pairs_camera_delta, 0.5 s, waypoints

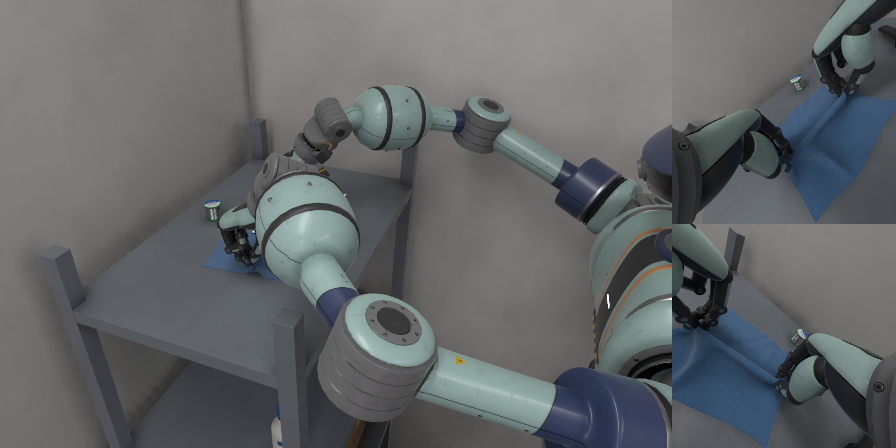R -112 -21 1003, -1 86 50, -99 -8 13, 0, tips 16 44 122, 23 56 125, 5 53 124, -10 43 56. L -146 60 870, 0 84 54, 85 28 -44, 0, tips 17 -47 122, 24 -58 126, 6 -49 122, -10 -43 55. Camera 911, 0 -85 -52

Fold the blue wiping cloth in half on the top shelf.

R: position x=+1 y=-1 z=-1 rotation rx=+0.1 ry=+0.0 rz=+0.0 thumb thumb_x=+2 thumb_y=+19 thumb_z=-10 index index_x=-2 index_y=-13 index_z=-5 middle middle_x=+0 middle_y=-10 middle_z=-6 ring ring_x=+0 ring_y=+0 ring_z=+0 | L: position x=+1 y=-1 z=-1 rotation rx=+0.0 ry=+0.0 rz=+0.1 thumb thumb_x=+2 thumb_y=-20 thumb_z=-10 index index_x=-4 index_y=+16 index_z=-6 middle middle_x=+0 middle_y=+5 middle_z=-3 ring ring_x=+0 ring_y=+1 ring_z=+1
